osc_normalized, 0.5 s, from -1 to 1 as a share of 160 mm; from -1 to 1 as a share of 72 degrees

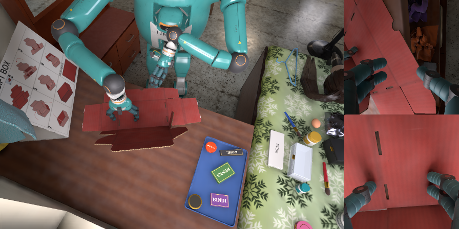R 535 -185 19, 0 1 -100, -13 99 1, 77, tips 0 -48 146, 12 46 146, -12 47 146. L 348 -49 47, 48 -29 -83, -72 41 -56, 45, tips 0 31 145, 12 -30 147, -12 -30 147. Base. Camera 966 -8 796, -51 4 -86, -3 100 6

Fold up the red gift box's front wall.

[0.000, 0.000, 0.000, 0.000, 0.000, 0.000, 0.02, 0.000, 0.000, 0.000, 0.000, 0.000, 0.000, 0.000, 0.000, 0.000, -0.022, -0.040, -0.187, 0.017, 0.021, -0.017, 0.30, 0.000, 0.000, 0.000, 0.000, 0.000, 0.000, 0.000, 0.000, 0.000, 0.000, 0.000, 0.000]
